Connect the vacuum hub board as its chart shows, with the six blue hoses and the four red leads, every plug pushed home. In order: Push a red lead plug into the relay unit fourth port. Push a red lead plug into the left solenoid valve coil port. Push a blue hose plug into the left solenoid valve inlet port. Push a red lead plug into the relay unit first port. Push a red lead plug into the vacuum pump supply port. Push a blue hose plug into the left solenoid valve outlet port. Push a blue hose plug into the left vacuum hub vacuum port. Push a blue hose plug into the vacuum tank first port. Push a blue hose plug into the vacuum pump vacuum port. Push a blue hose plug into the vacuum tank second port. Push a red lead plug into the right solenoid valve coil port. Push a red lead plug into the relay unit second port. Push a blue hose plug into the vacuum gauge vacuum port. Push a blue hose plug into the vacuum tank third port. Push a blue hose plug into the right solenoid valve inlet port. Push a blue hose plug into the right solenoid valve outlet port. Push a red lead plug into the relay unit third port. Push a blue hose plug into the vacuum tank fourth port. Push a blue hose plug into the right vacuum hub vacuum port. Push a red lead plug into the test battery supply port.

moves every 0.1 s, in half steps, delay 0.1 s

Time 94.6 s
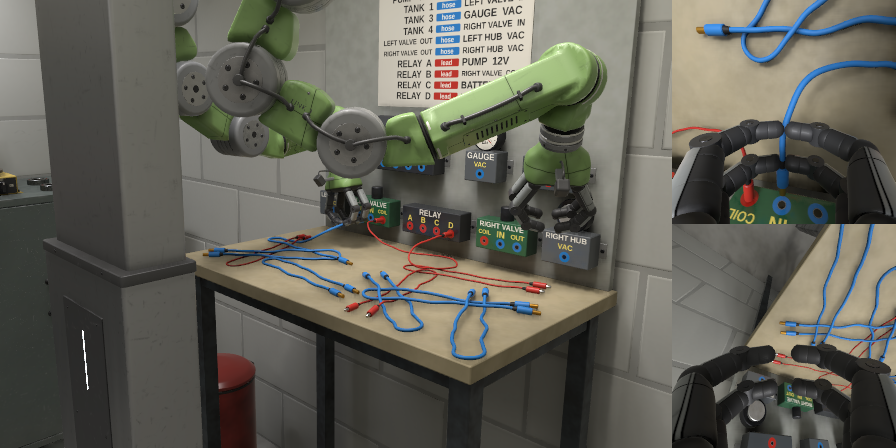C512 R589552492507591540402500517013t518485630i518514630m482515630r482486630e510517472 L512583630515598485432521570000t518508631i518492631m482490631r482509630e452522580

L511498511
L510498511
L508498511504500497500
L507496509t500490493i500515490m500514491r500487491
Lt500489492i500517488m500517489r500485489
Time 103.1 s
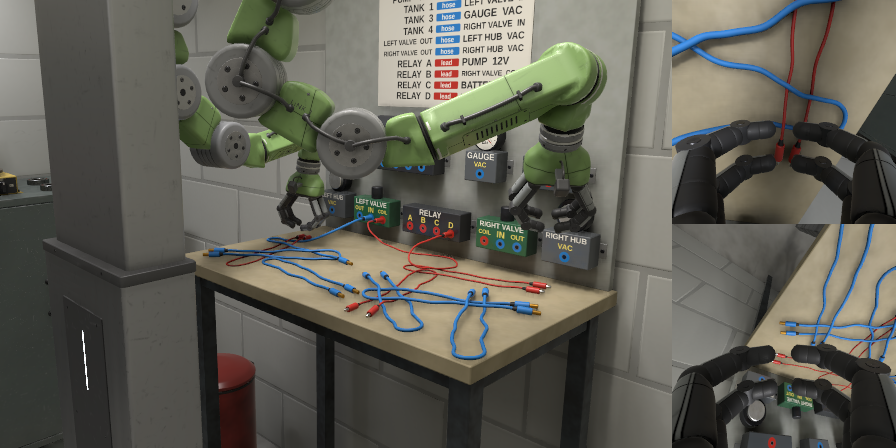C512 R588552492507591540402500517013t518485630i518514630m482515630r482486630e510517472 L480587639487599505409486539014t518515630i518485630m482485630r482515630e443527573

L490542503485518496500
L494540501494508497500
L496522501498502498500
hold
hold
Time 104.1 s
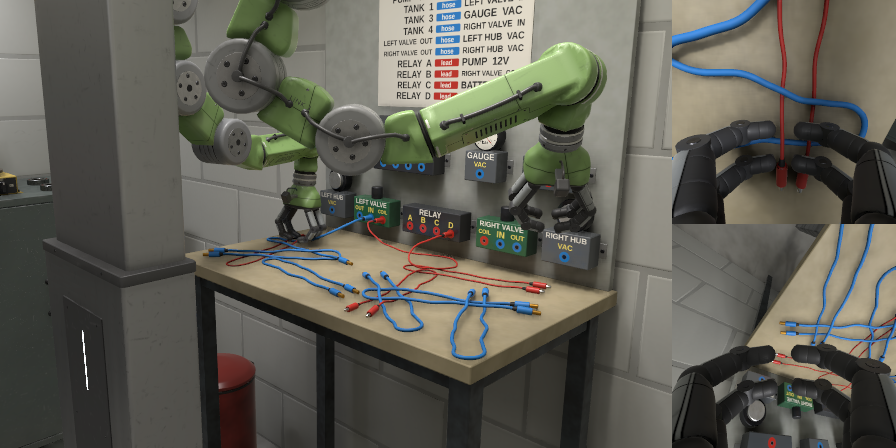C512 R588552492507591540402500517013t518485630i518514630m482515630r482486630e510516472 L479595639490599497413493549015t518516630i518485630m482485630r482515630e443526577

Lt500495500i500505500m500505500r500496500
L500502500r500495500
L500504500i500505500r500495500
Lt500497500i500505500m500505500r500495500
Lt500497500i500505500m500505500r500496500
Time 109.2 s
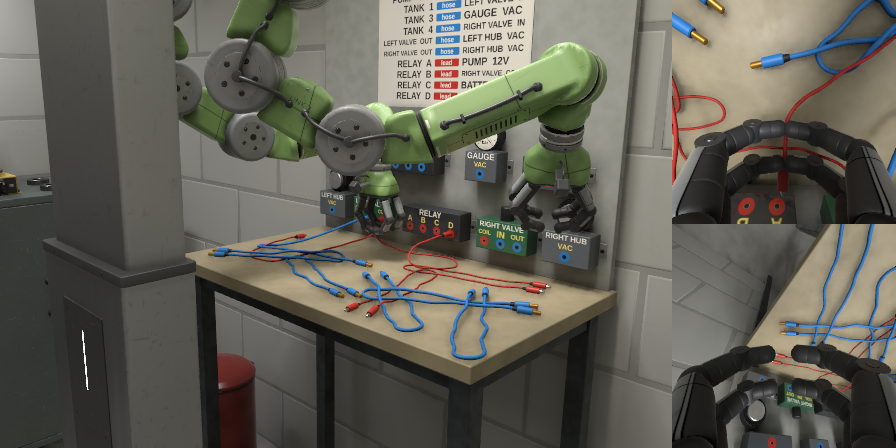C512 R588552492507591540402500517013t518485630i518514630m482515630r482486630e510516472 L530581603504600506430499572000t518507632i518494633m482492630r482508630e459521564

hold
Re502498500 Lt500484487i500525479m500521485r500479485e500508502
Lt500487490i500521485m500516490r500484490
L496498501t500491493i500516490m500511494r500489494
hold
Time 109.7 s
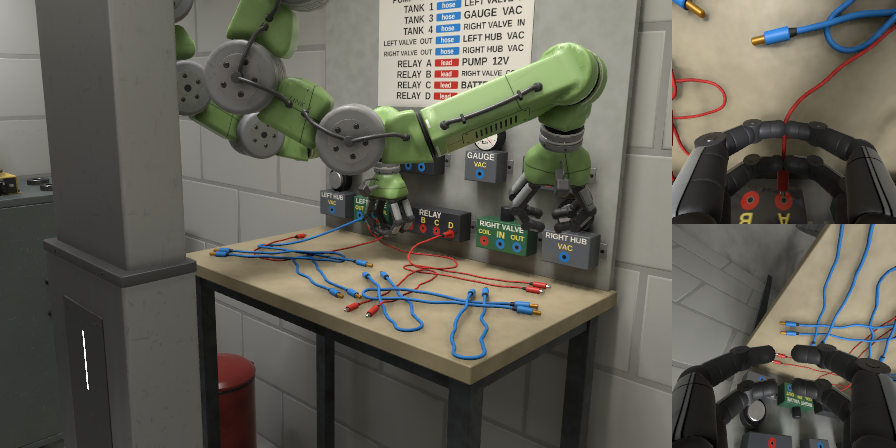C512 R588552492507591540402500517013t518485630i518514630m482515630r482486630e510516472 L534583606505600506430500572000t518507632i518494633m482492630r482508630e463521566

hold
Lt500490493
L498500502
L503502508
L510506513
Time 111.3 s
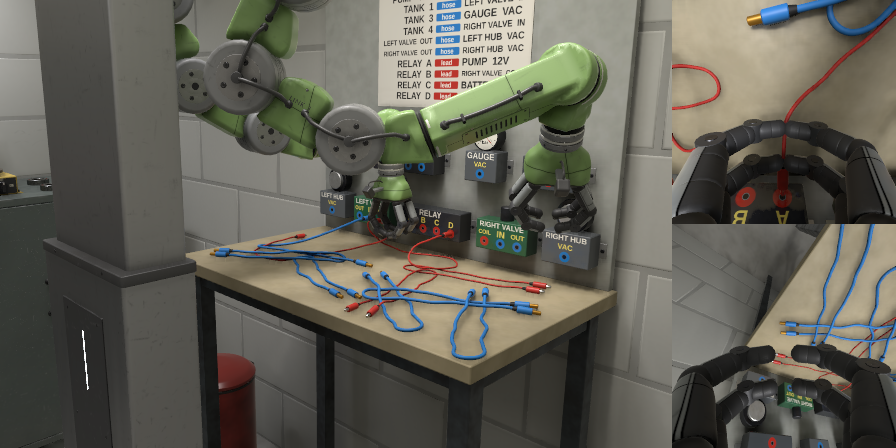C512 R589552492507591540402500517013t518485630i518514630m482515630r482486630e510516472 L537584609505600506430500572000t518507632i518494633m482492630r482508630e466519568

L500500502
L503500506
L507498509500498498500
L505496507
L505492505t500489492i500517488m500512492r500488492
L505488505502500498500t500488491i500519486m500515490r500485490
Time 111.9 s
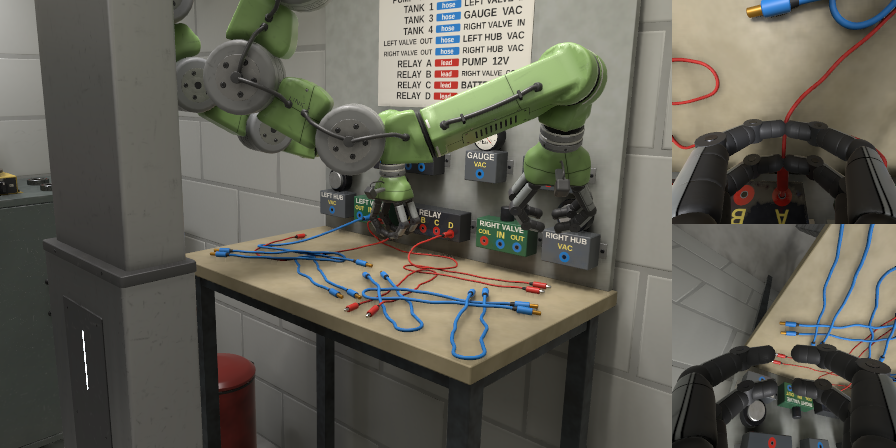C512 R588552492507591540402500517013t518485630i518514630m482515630r482486630e510516472 L538585610506600505430500571000t518507632i518494633m482492630r482508630e467518569

L505488505503500496500t500486490i500521484m500517489r500483489
L503486506t500485488i500523481m500519486r500481486
L503484504503500496500t500483487i500525479m500521484r500479484
Lt500482485i500527477m500523482r500477482
hold
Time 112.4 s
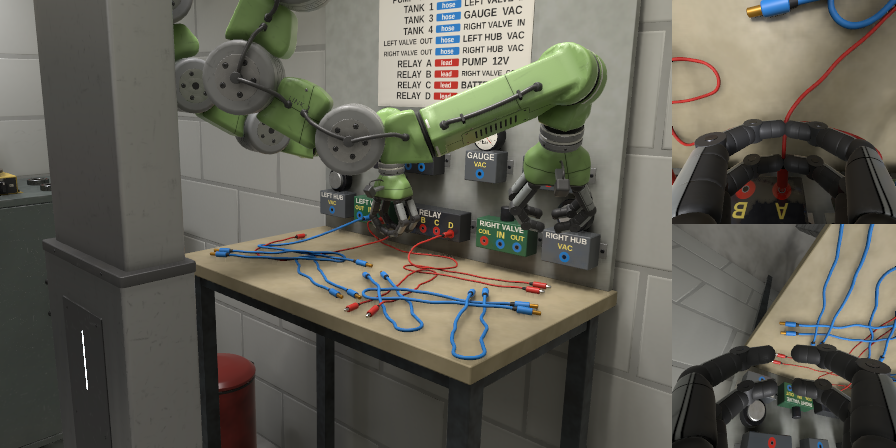C512 R588551492507591540402500517013t518485630i518514630m482515630r482486630e510516472 L538583610507599507430500572000t518507632i518494633m482492630r482508630e466519569

hold
L507484507503500496500
L511478509505500493500
L516478512
L518482516
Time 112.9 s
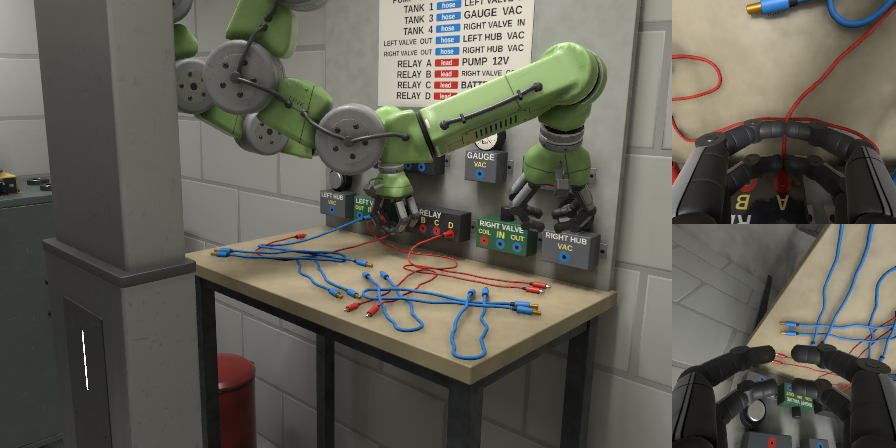C512 R588551492507591540402500517013t518485630i518514630m482515630r482486630e510516472 L538582611509599509430500572000t518507632i518494633m482492630r482508630e465519568

L523482519
L525482521
L529478524
L532476526
L525478521503498494500
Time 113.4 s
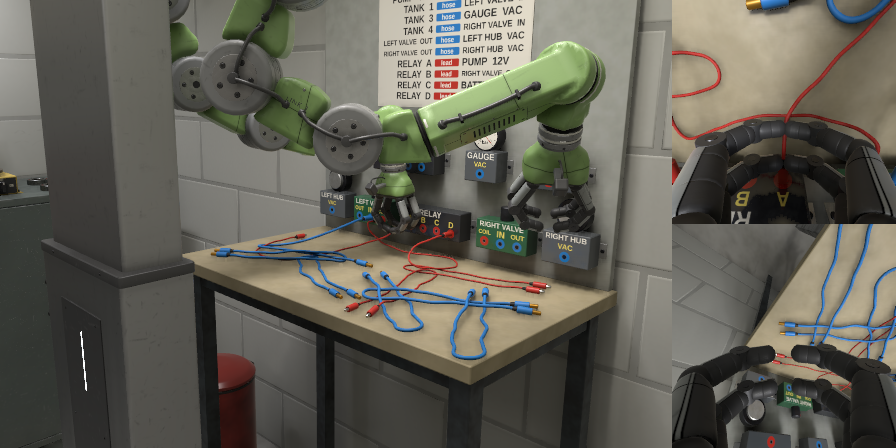C512 R588551491507591540402500517013t518485630i518514630m482515630r482486630e510516472 L539582611508599508431499572000t518507632i518494633m482492631r482508631e468518570

L516484514
L507490507
L500494502
L500496502
hold
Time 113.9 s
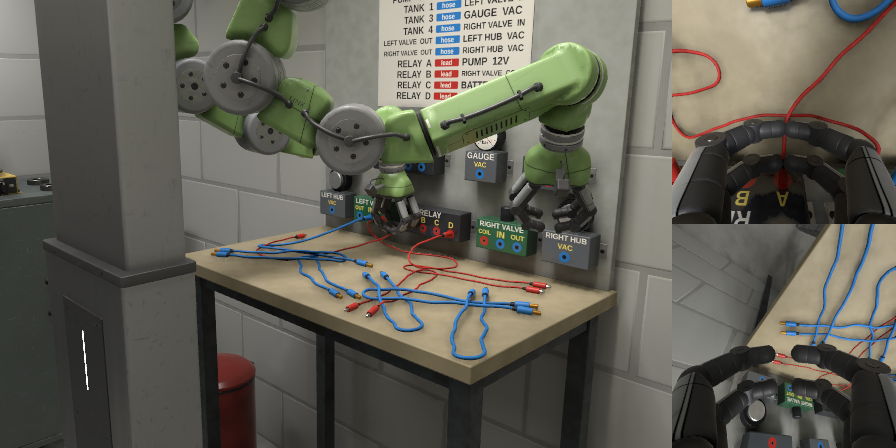C512 R589552492507591540402500517013t518485630i518514630m482515630r482486630e510516473 L539582611509599509430500572000t518507632i518494633m482492631r482508631e466519568

hold
L500492502t500482486
L500490502t500488489i500520483m500517487r500483487
Lt500499495i500504493m500504495r500496495
L498484498t500507498i500492497m500495499r500506499
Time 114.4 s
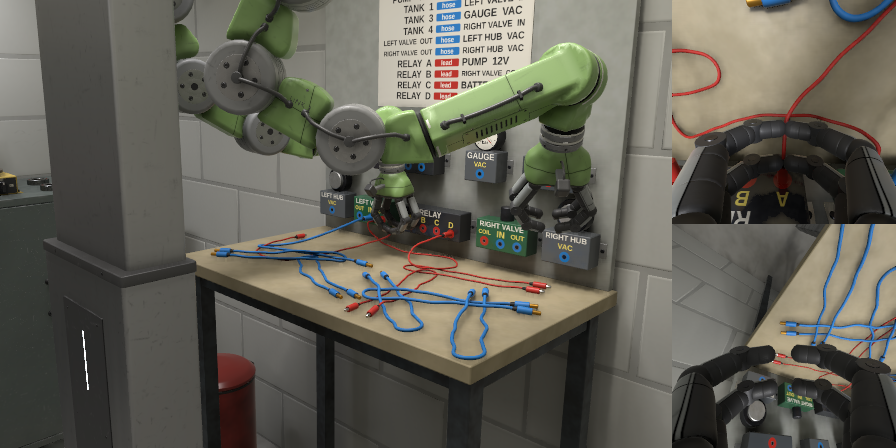C512 R589552492507591540402500517013t518485630i518514630m482515630r482486630e510516472 L539582611510599509430500572000t518507632i518494632m482492631r482508631e465519568

L489466491t500508500i500490499m500493500r500508500
L474452483t500508502i500490501m500493501r500508501
L443458483t500503501i500495501m500496501r500504501
L416472493498498502500m500499500r500501500
L400494523497498504500t500499500r500499500
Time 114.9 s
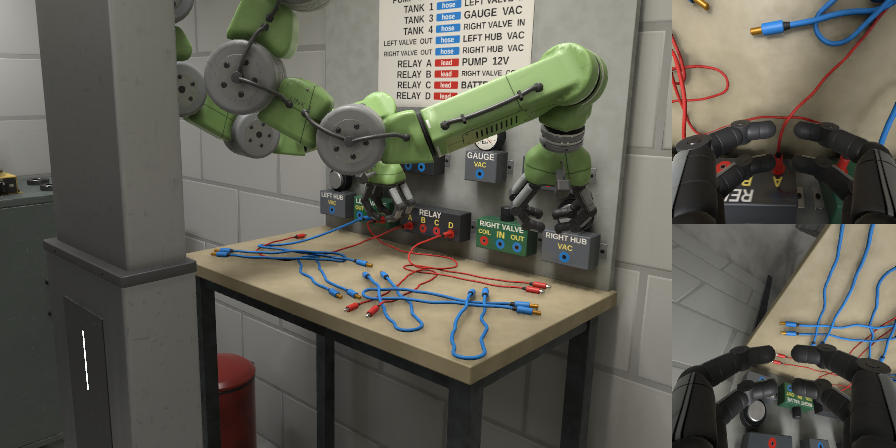C512 R589552492507591540402500517013t518485630i518514630m482515630r482486630e510515472 L532574609511599510430500571015t518516631i518485630m482485631r482516631e460520565

L398510554495498507500
L401520572493496507500
L403522573495496505500
L403522571495498505500
L403520571497498506500
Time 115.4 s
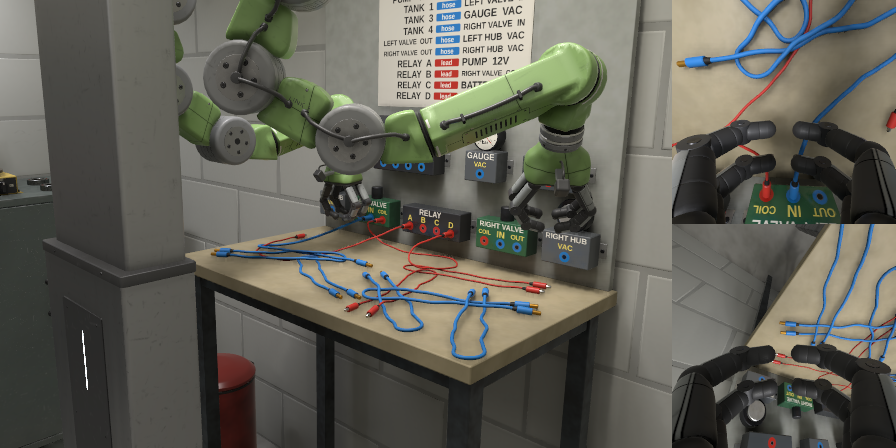C512 R589552492507591540402500517013t518485630i518514630m482515630r482486630e510516472 L506577622507600505428501570014t518515631i518485630m482485630r482515630e447524566

L403518571497496506500
L402518569497496506500
L404520569497498504500
L412522566497498504500
L432526551499498504500
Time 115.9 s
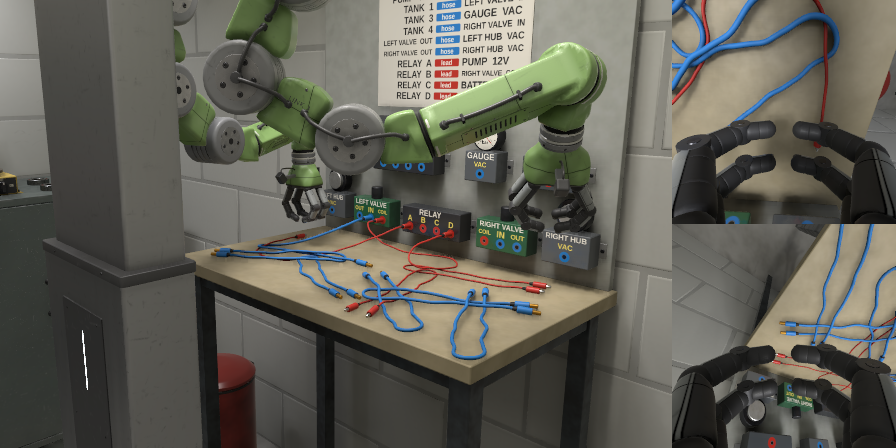C512 R588551492507591540402500517013t518485630i518514630m482515630r482486630e510516472 L481582640503600501427501568014t518515631i518485630m482485630r482515630e440525573

L454526532499498504500
L478518515
L492506503
hold
hold
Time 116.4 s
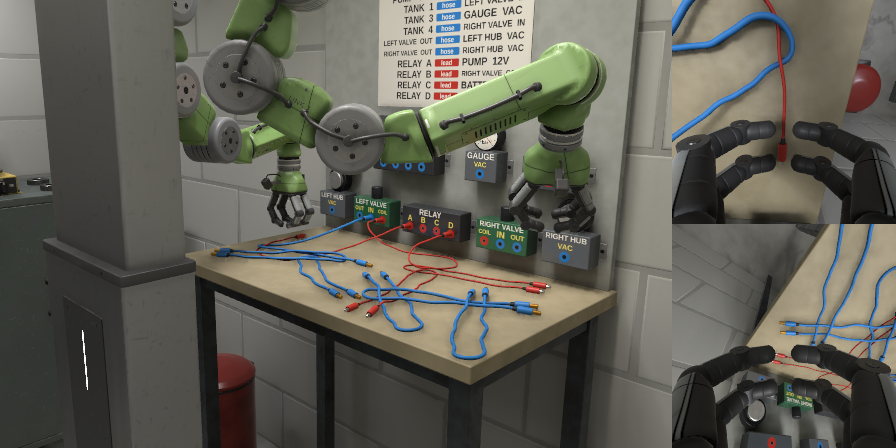C512 R588551492507591540402500517013t518485630i518514630m482515630r482486630e510516472 L473587646500600499426501567014t518515631i518485630m482485630r482515630e439525577

hold
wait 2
L500498498
hold
L500498498
hold
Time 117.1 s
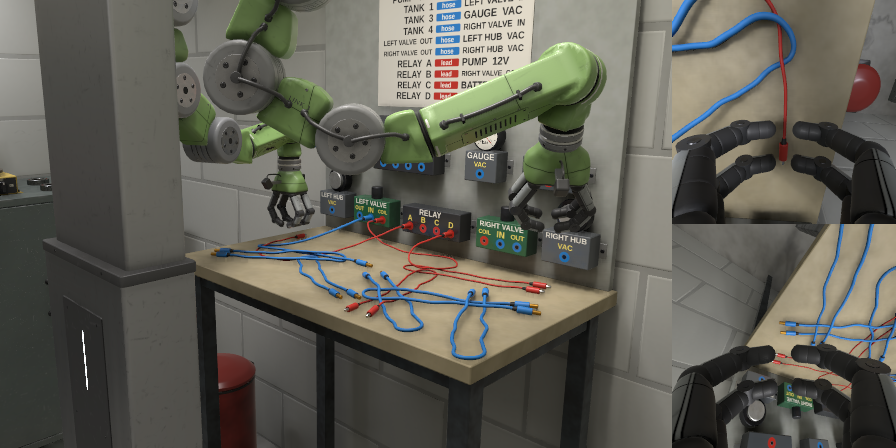C512 R588551492507591540402500517013t518485630i518514630m482515630r482486630e510516472 L473587646500600500426500567014t518515631i518485630m482485630r482515630e439525577

L498502500t500501500r500501500
L498524500500502500500
L496544501500504500500
L496550499500504500500
L498542498
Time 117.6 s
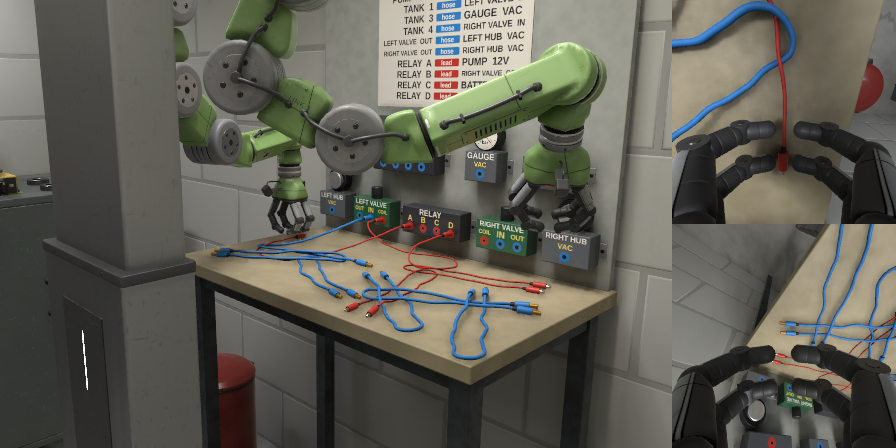C512 R588551492507591540402500517013t518485630i518514630m482515630r482486630e510516472 L473593646500600499427501568015t518516631i518485630m482485630r482516631e439526577

L498522498
L498506498
Lm500499500
hold
L498502498t500497500i500503500m500503500r500498500
L498504498t500495500i500505500m500505500r500495500
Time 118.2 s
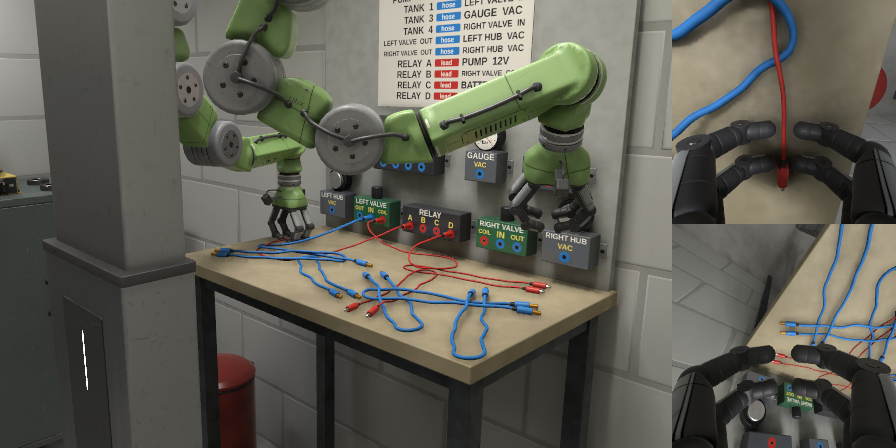C512 R588551492507591540402500517013t518485630i518514630m482515630r482486630e510516472 L473597646500600500427500569015t518515630i518485630m482484630r482516630e439527577

hold
Lt500497500i500505500m500505500r500496500
Lt500497500i500504500m500505500r500496500
L498504498i500504501r500496501
Lt500497501i500504501m500499501r500501501
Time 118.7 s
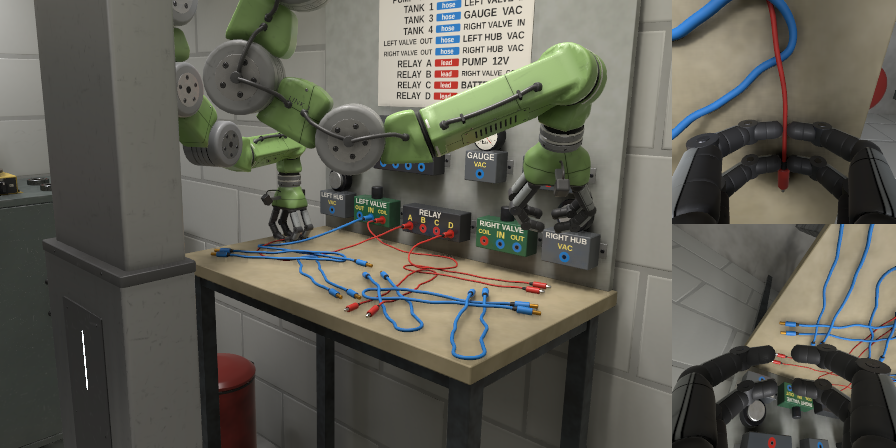C512 R588552492507591540402500517013t518485630i518514630m482515630r482486630e510516472 L473597646500600500427500569002t518509630i518491630m482491630r482510630e439527577

Lt500496500i500505500m500499500r500501500
Lt500496500i500506500
L498506498t500500499i500503500
Lt500495496i500510494m500510495r500490495
Lt500488491i500518487m500519488r500481488
Lt500484488i500524481m500524482r500476482
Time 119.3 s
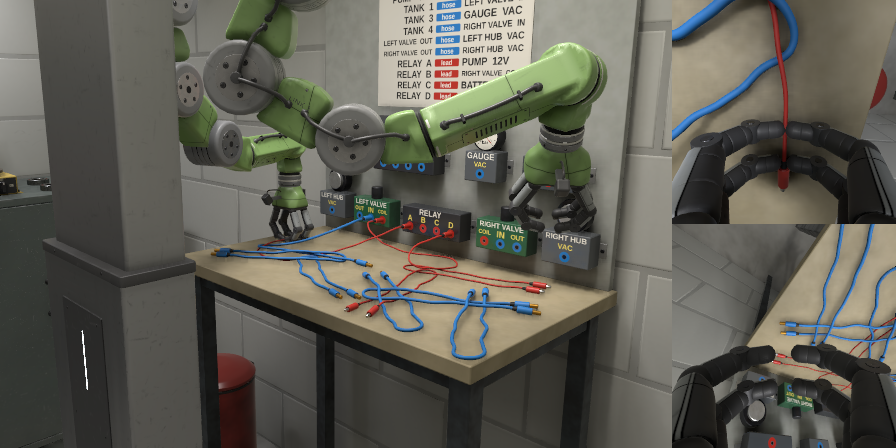C512 R588552492507591540402500517013t518485630i518514630m482515630r482486630e510516472 L473597646500600500427500569000t518508630i518493631m482491630r482510630e439527578

Lt500486490i500521483m500522484r500478484
Li500521485
L498498498
L498478498
L498450498t500488492i500519486m500520487r500480487
L502418500t500491495i500514491m500515492r500485492
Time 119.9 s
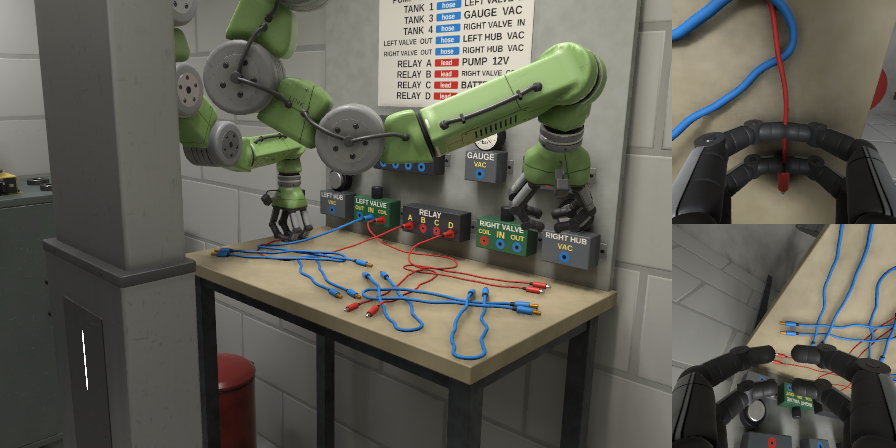C512 R588552492507591540402500517013t518485630i518514630m482515630r482486630e510516472 L473596646500600500427501569000t518506629i518496629m482493628r482508628e439527577

L504396501500502500500t500494497i500511494m500511495r500489495
L510384503t500492495i500513492m500514492r500486492
L515380504500502500500t500490493i500516489m500517489r500483489
L521380505500504500500t500488492i500518487m500519487r500481487
L527382508t500487491i500520485m500521485r500479485
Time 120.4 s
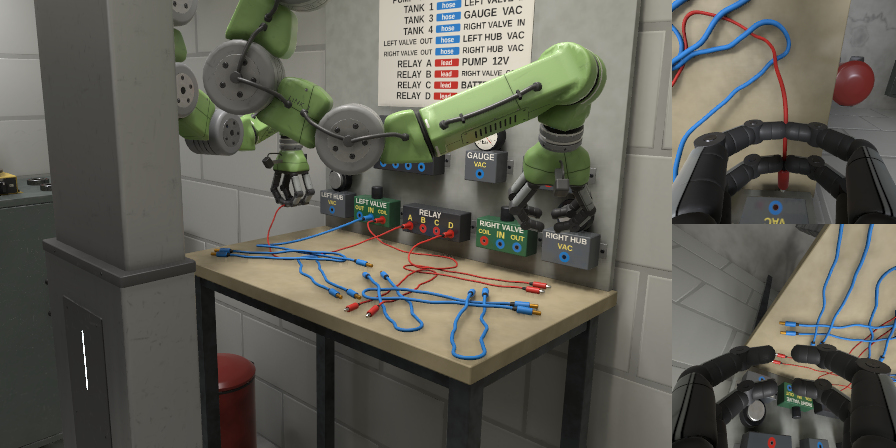C512 R588551492507591540402500517013t518485630i518514630m482515630r482486630e510516472 L475571647501600501428500569000t518506629i518496629m482492630r482509630e440520578

L532390514498504502500t500485489i500522483m500522483r500477483
L537404521500504500500
L540444529500502500500r500477484
L539484533t500489492i500518487m500518488r500482488
L525502523t500492495i500514491m500514492r500486492
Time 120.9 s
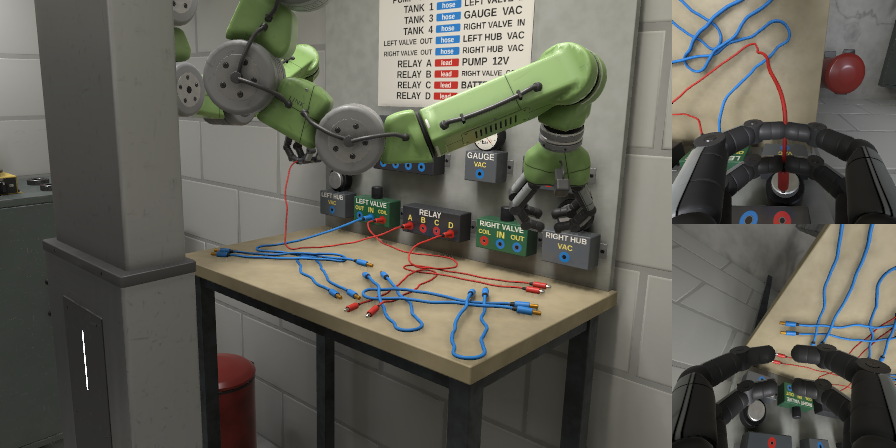C512 R588551492507591540402500517013t518485630i518514630m482515630r482486630e510516472 L484546651500600501430500572000t518505629i518495629m482493629r482508629e446505587

Lt501490494i500516490m500516490r500483490
Li500515490r500484490
Lt500494496i500510494m500511494r500489494
hold
Lt500493496
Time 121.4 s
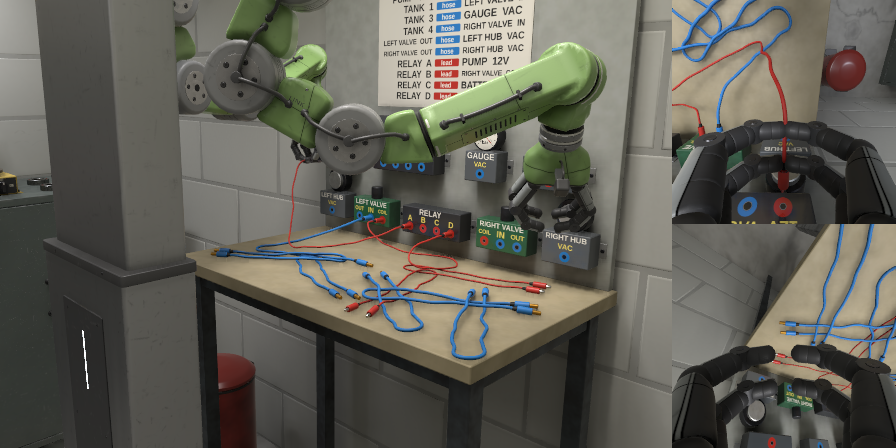C512 R588551492507591540402500517013t518485630i518514630m482515630r482486630e510516472 L487547655500600501430500572000t519506630i518495630m482492630r482509630e449504590

hold
L498500498
hold
L496500499i500511493r500488493
hold
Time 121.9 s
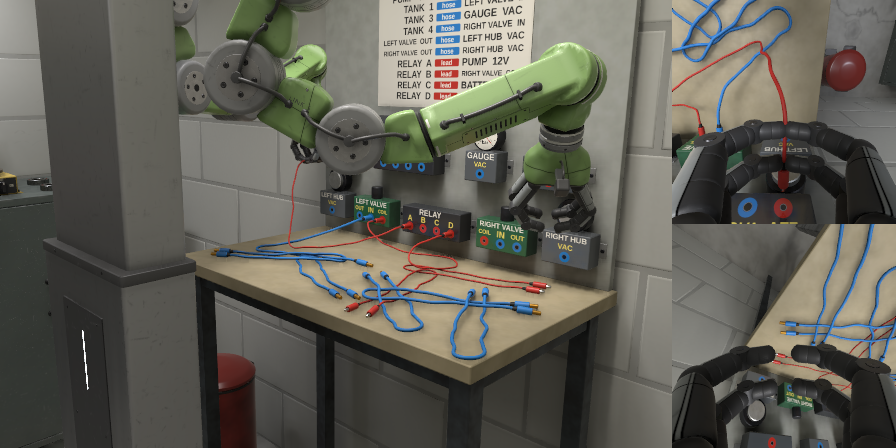C512 R588552492507591540402500517013t518485630i518514630m482515630r482486630e510516472 L487547654500600501430500572000t519506630i518495630m482492630r482509630e449504589

hold
hold
hold
L504492503
L511488509
L514488512
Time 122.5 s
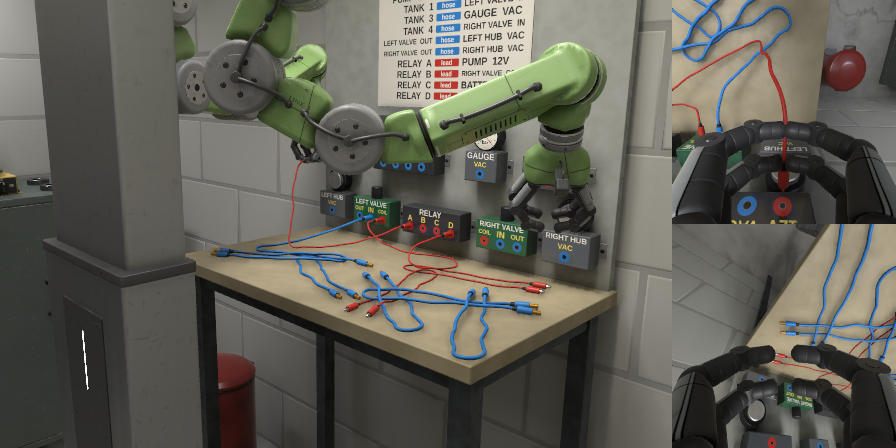C512 R588551492507591540402500517013t518485630i518514630m482515630r482486630e510516472 L487546655500600501430500572000t519506630i518495630m482492630r482509630e449503590

L511496511
L511498511
L509498509
L507500507
L504502503t500492495i500512492m500513492r500487492
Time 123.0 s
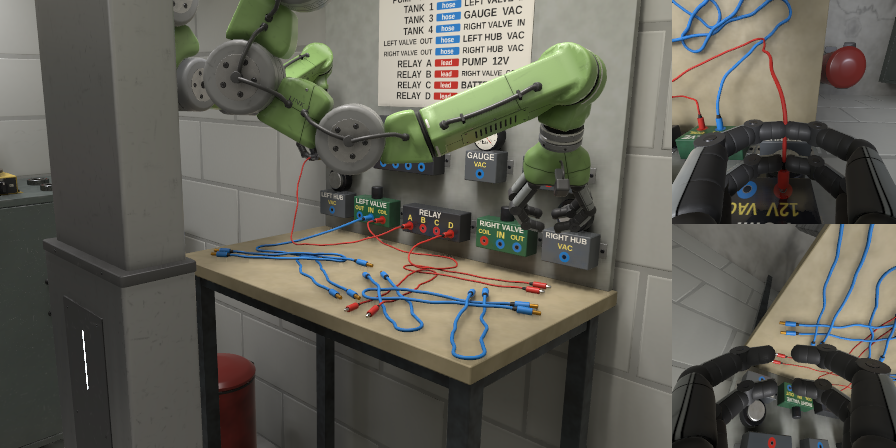C512 R588551492507591540402500517013t518485630i518514630m482515630r482486630e510516472 L490546658500600500430500572000t519506630i518495630m482492630r482509630e452501593

Lt500491494i500514490m500515490r500485490
Lt500489493i500516489m500517489r500482489e505506507
Lt500488492i500518487m500519487r500480487
Lt500486491i500520485m500521485r500479485
L502500502t500485489i500522483m500523483r500477483
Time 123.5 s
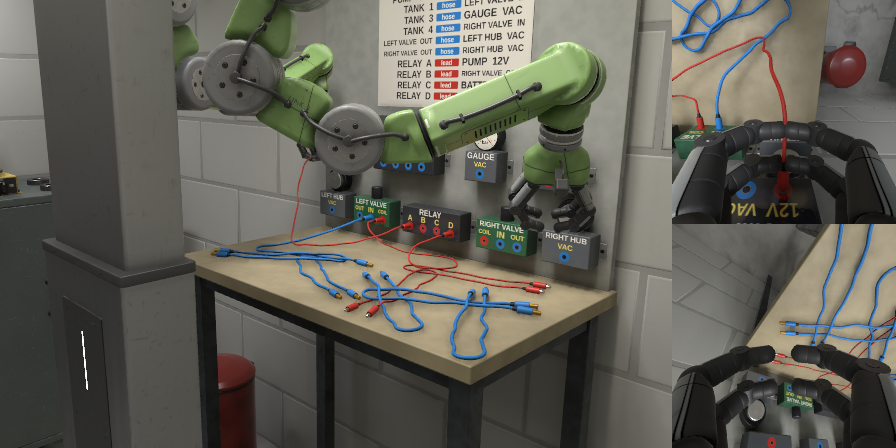C512 R588551492507591540402500517013t518485630i518514630m482515630r482486630e510516472 L491546658500600501430500572000t519506630i518495630m482492630r482508630e452501594

L504498501i500523482
L509498507
L515496510498500500500
L518496514
L522494517
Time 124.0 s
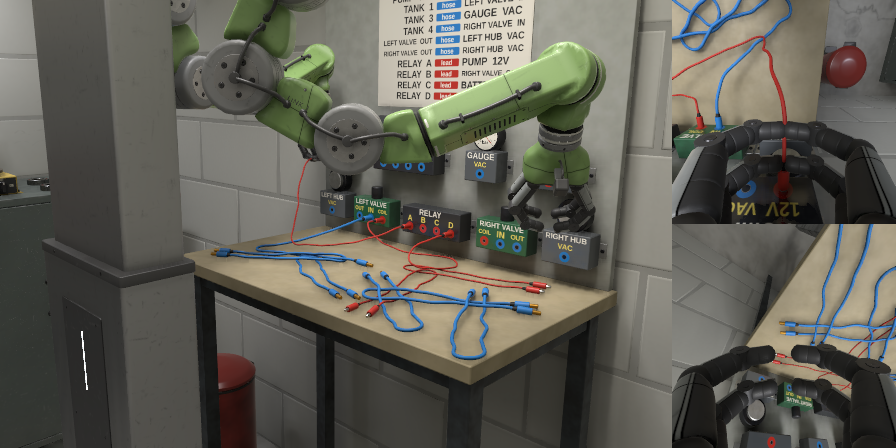C512 R588551492507591540402500517013t518485630i518514630m482515630r482486630e510516472 L491546659500600500430500572000t519505630i518495630m482493630r482508630e453501595

L524496517
L527492519
L520492513
L511494509
L504498503
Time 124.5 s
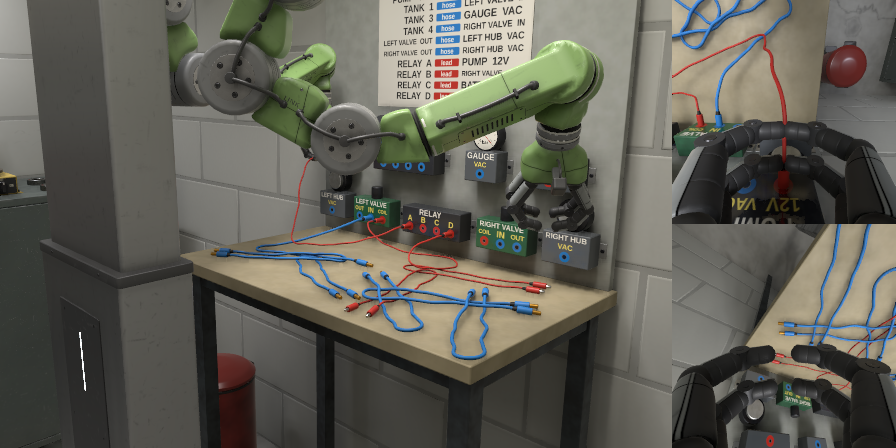C512 R587551491507591541402500517013t518485630i518514630m482515630r482486630e510516472 L492546660500600500430500572000t519505630i518495630m482493630r482508630e454499597

L498498498
L498498498
L500498498
hold
hold
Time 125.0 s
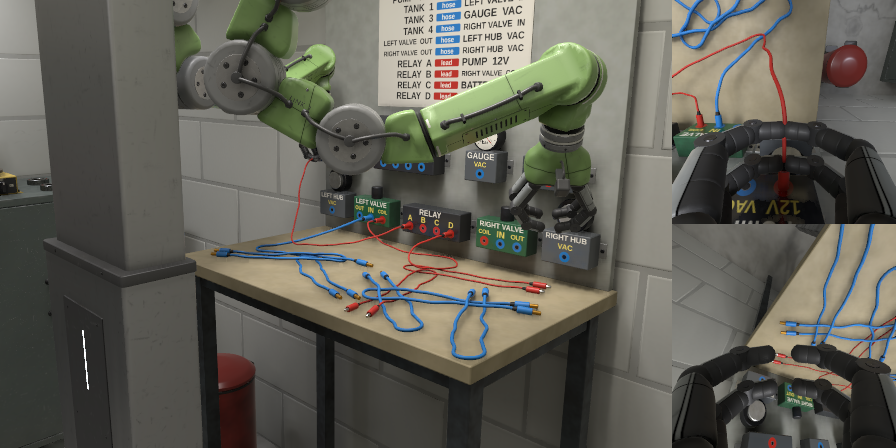C512 R589552492507591540402500518013t518485630i518514630m482515630r482486630e510516473 L492546659500600500430500572000t519505630i518495630m482493630r482508630e453501595

L500496500
L500494498t500491493i500516489m500516489r500483489
Lt500501498i500502497m500503497r500496497
L497490496t500509501i500491501m500494501r500505501
L488470487t500509501i500489501m500492500r500507500
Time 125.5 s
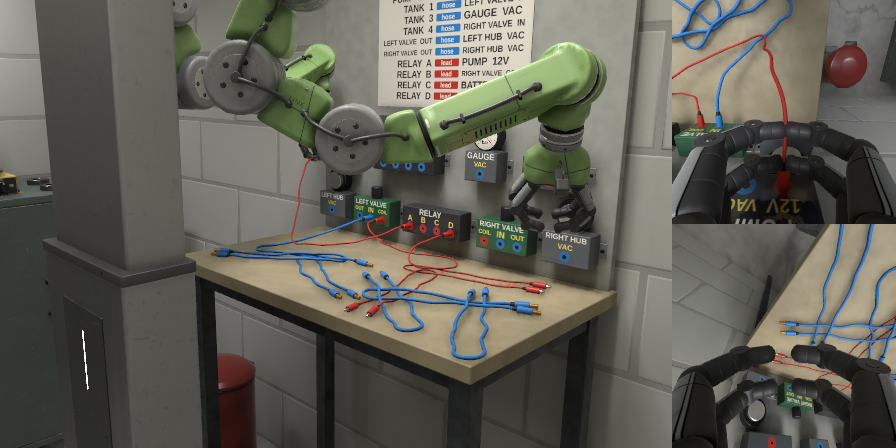C512 R588552492507591540402500517013t518485630i518514630m482515630r482486630e510516472 L492546659500600500430500572000t519507629i518495629m482491630r482509630e453500595

L475456475500498500500t500508501i500489501m500492500r500506500
L452478454500486500500t500503500i500495500m500496500
L435514436500472502500i500499500m500499500r500501500e451520438
Re504504499 L433558432500456502500t500499500e448536426
L442586439500442502500
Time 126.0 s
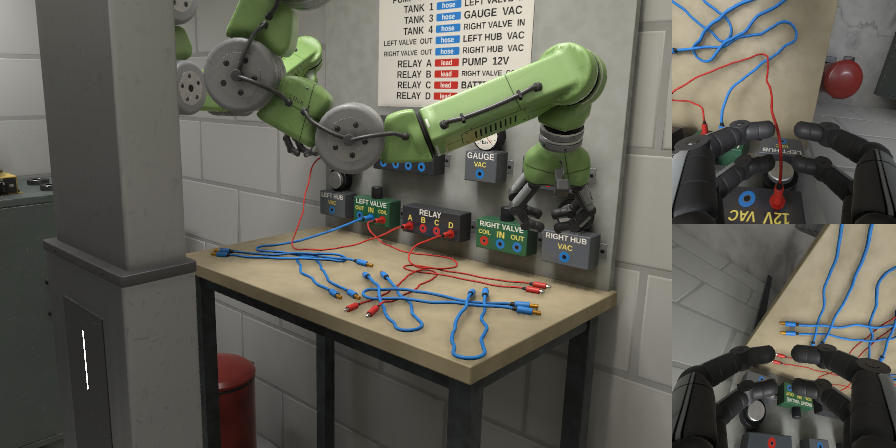C512 R588551492507591540402500517013t518485630i518514630m482515630r482486630e510515472 L482543649500600501421499562016t519516630i518484630m482484630r482516630e447501586

L452600446501432504500
L462588455501426506500
L468576460499422506500
L473560467499422506500
L478546475501422506500
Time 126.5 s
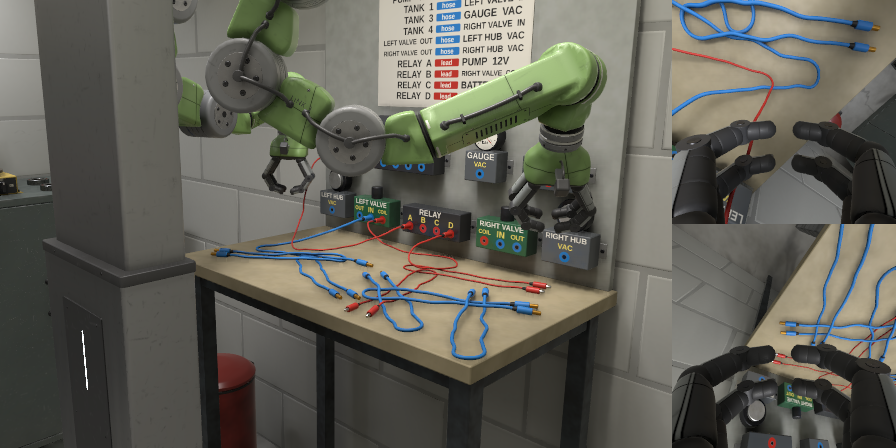C512 R589552492507591540402500517013t518485630i518514630m482515630r482486630e510516472 L472565637496600500400496503014t519515630i518485630m482484630r482516630e437511571

L481538480501422506500
L484534484499422506500
L484532486497422504500
L482530488497422504500
L480530487497422504500
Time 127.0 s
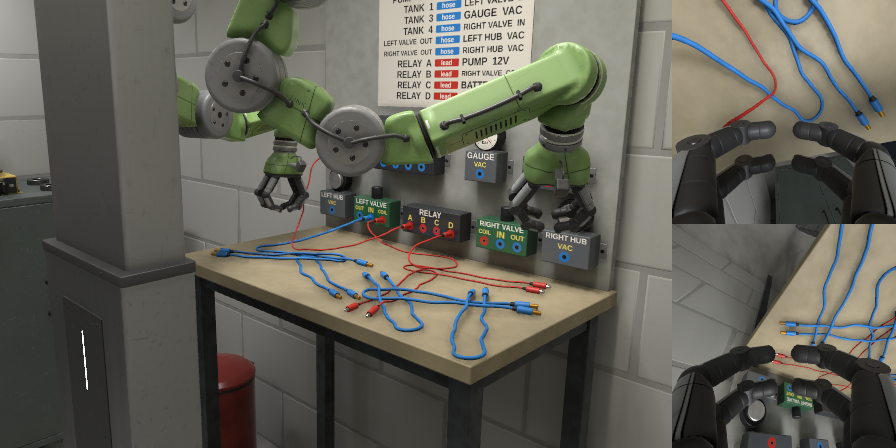C512 R588551492507591540402500517013t518485630i518514630m482515630r482486630e510516472 L468575632492600494422490438014t519515630i518485630m482484630r482516630e436511568

L478528485496422503500
L476526485496426501500e487504496
L480528488498440500500e489508495
L485530492498458500500e494510497
L491520495500478500500e498506498
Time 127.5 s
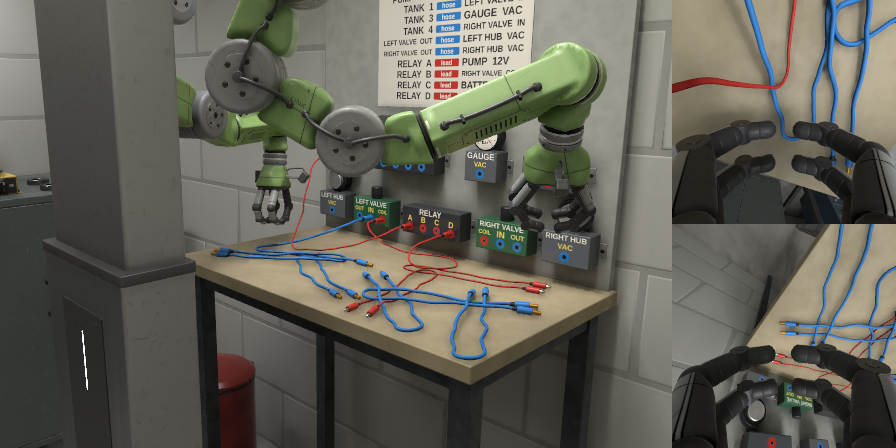C512 R588551492507591540402500517013t518485630i518514630m482515630r482486630e510516472 L463583629497599487473487405014t519515630i518485630m482484630r482516630e433512567

Le500502500
hold
L500498500500502500500
hold
hold
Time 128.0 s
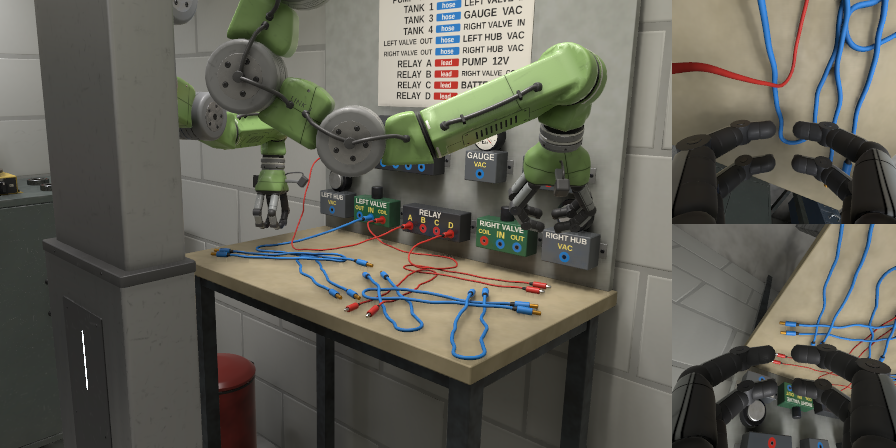C512 R588552492507591540402500517013t518485630i518514630m482515630r482486630e510516472 L463585628497599487479486403014t519515630i518485630m482484630r482516630e433512567

B499500500
B491500500
B476500500
B460500500
B451500501
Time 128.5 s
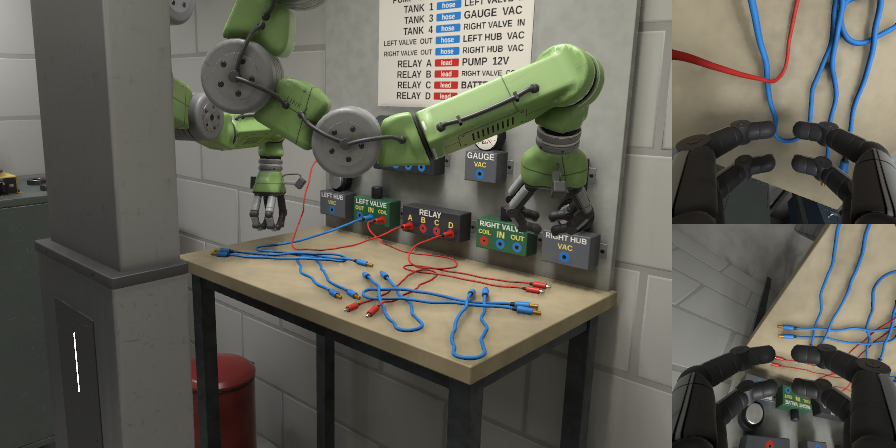C512 R586552489506592540402499517013t518485630i518514630m482515630r482486630e507516470 L460586625497599486478486403014t519515630i518485630m482484630r482516630e430512564

L486492488 B451500501
B460500500
B476500500
hold
hold
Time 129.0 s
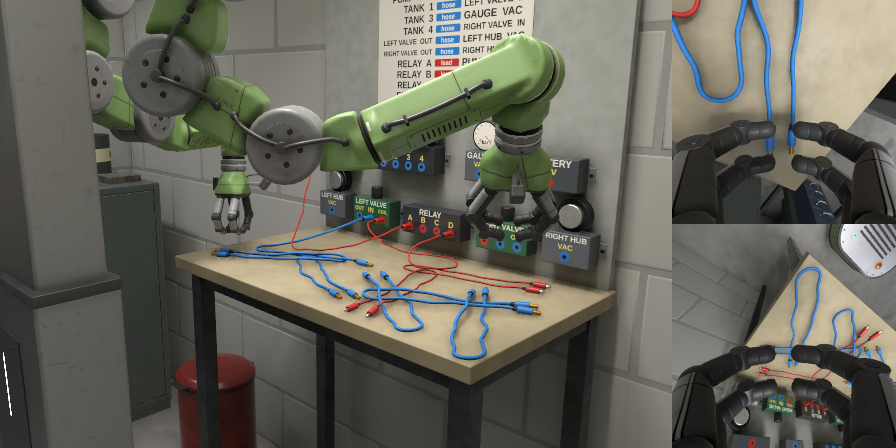C512 R568550472508591541402501517013t518485630i518514630m482515630r482486630e492516455 L442583608498599487478487403014t519515630i518485630m482484630r482516630e415512549

hold
hold
hold
hold
hold
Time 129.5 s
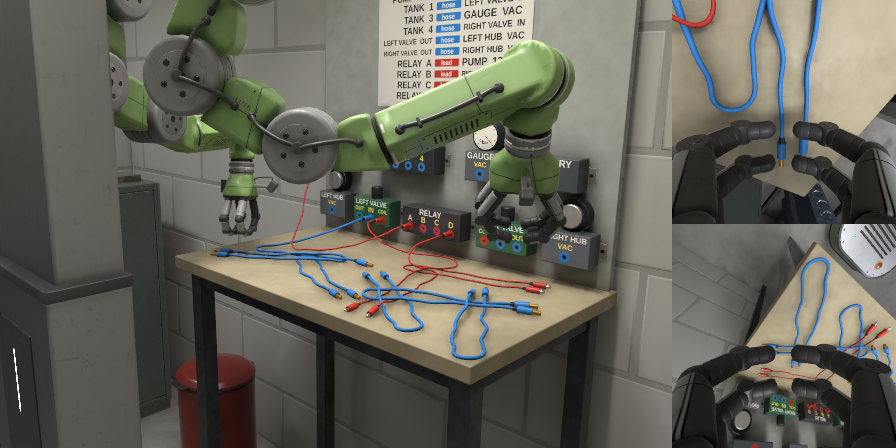C512 R571552476507591540401500517013t518485630i518514630m482515630r482486630e493516455 L445585611497599486478486403014t519515630i518485630m482484630r482516630e415512550

hold
hold
hold
L504530503t500501500
L504556503
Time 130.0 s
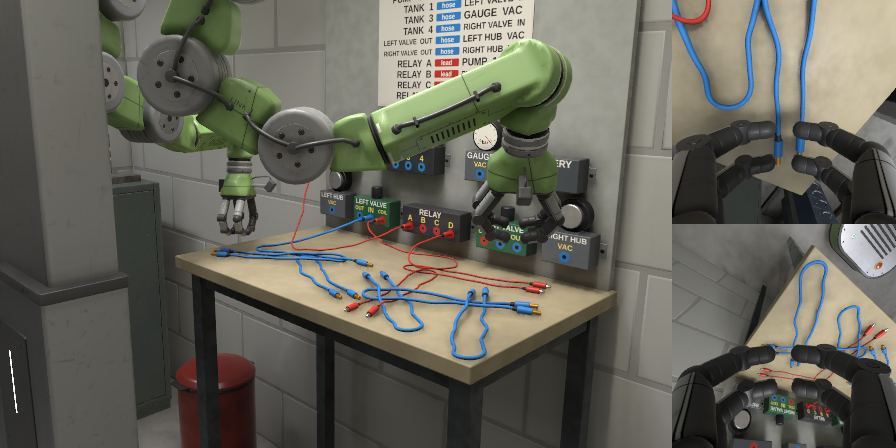C512 R571552475507591540402500517013t518485630i518514630m482515630r482486630e493516455 L445585611497599487478486403014t519515630i518485630m482484630r482516630e415512550

L502562500
L500548500500500500500
L498528500
hold
Li500499501m500499501
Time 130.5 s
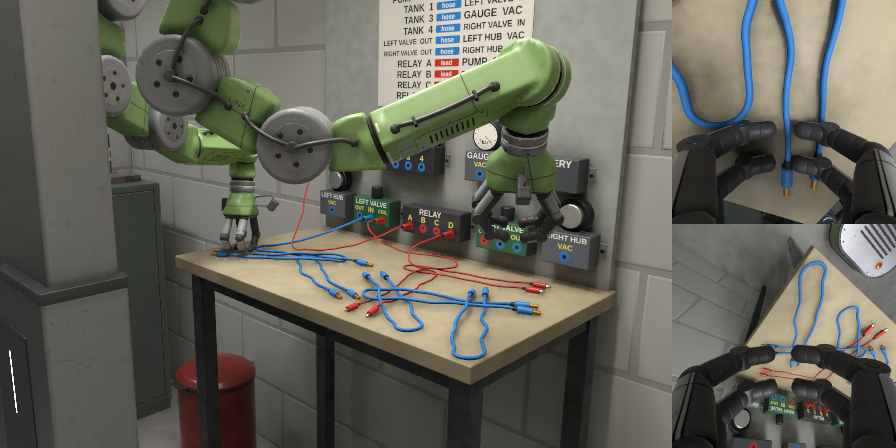C512 R571551475507591540402500517013t518485630i518514630m482515630r482486630e492516455 L446596612497599486478486403014t519516630i518485630m482485630r482515630e417516553

Li500498501r500500501
hold
hold
L496506497r500500501
L494506499
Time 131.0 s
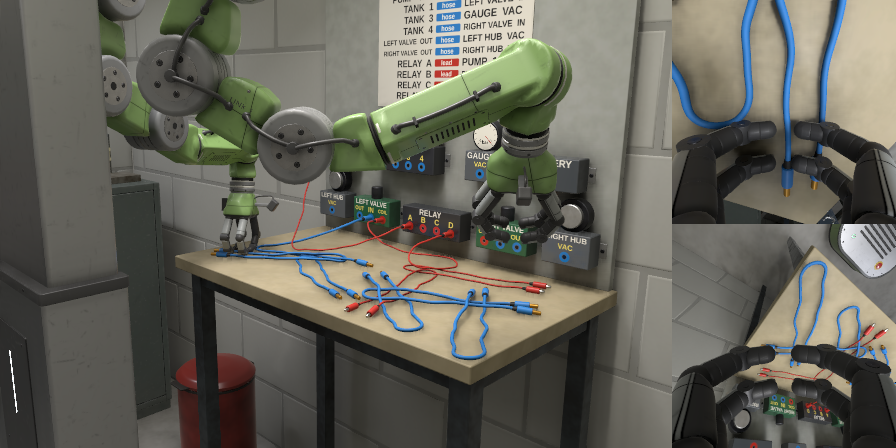C512 R571552475507591540402500517013t518485630i518514630m482515630r482486630e493516455 L446596612497599486478486403015t519516630i518485630m482485630r482516630e417516553

Li500498502m500499502
L494506497m500498502
L494506497i500497502r500500501
hold
Lt500497500i500501501m500502501r500497500
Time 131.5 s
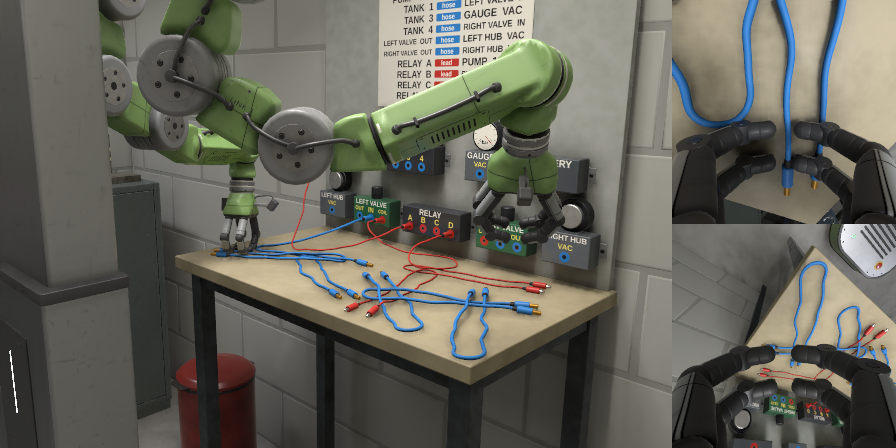C512 R571552475507591540402500517013t518485630i518514630m482515630r482486630e493516455 L446596612497599486479486403015t519516630i518485630m482485630r482516631e416516553

Lt500495501i500504501m500505501r500495500
Lt500495500i500505500m500505500r500495500
Lt500496500i500505500m500505500r500495500
Lt500496500i500505500m500506500r500496501
Li500505500m500501500r500501501
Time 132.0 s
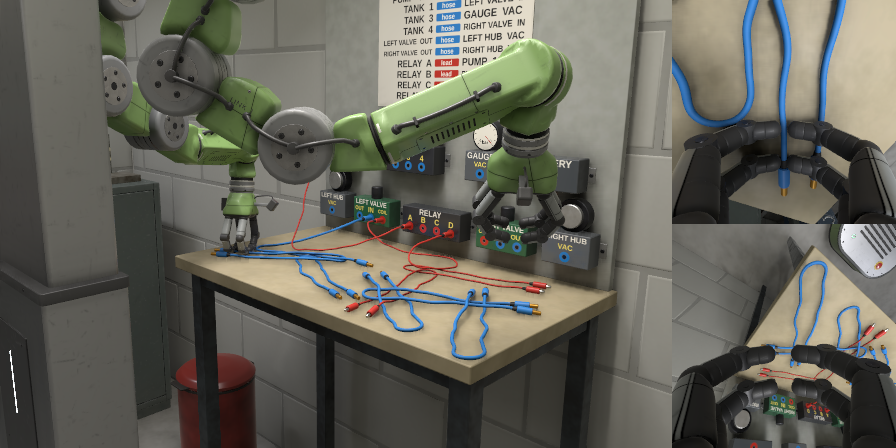C512 R571552475507591540402500517013t518485630i518514630m482515630r482486630e493516455 L445596612496599486479486403004t519510631i518490631m482490631r482511630e417516553

Lt500496500i500505500r500501500
Lt500495499i500506499
Lt500500499i500502499m500501499
Lt500494495i500511493m500511494r500490495
Lt500488491i500520486m500519487r500482489
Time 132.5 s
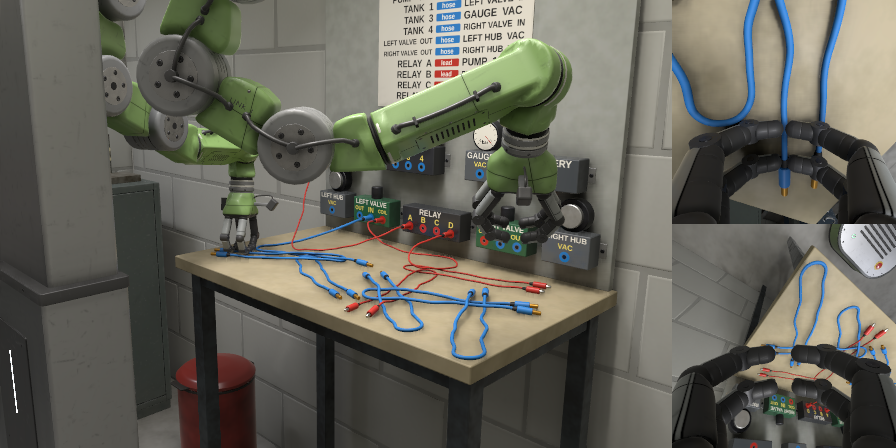C512 R571552475507591540402500517013t518485630i518514630m482515630r482486630e493516455 L445596612497599486479486403001t519509631i518491632m482491631r482511630e416516553

Lt500483487i500525480m500524481r500476483
Lm500523482r500477484
Lt500484488i500524481m500523483
hold
hold
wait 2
